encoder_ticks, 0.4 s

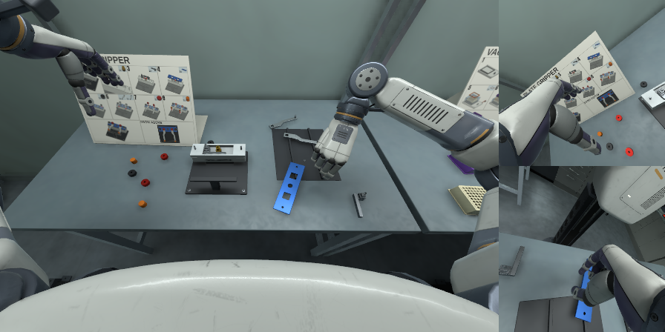R joints 77 54 -72 109 122 -104 -91, 386 -217 103, 0 -2 -100, -88 47 -1, 14, tips 15 27 124, 15 67 125, 7 43 74, -10 40 66, -22 40 59. L joints 63 59 -18 119 70 -113 37, 472 337 277, 0 0 -100, -100 0 0, 96, tips 15 12 123, 21 -106 124, 4 -106 125, -13 -107 122, -28 -104 102. Torso joints 641. Camera 122 1 492, 58 1 -82, 1 -100 0
2921,2663,1230,3285,3437,867,1013,14,15,27,124,15,67,125,7,43,74,-10,40,66,-22,40,59,2766,2724,1847,3401,2849,768,2466,96,15,12,123,21,-106,124,4,-106,125,-13,-107,122,-28,-104,102,641

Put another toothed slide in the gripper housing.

2942,2803,1183,3321,3406,747,732,13,15,27,124,15,67,125,6,44,74,-10,40,66,-22,40,59,2769,2723,1846,3400,2848,766,2466,96,15,12,123,21,-106,124,4,-106,125,-13,-107,122,-28,-104,102,641
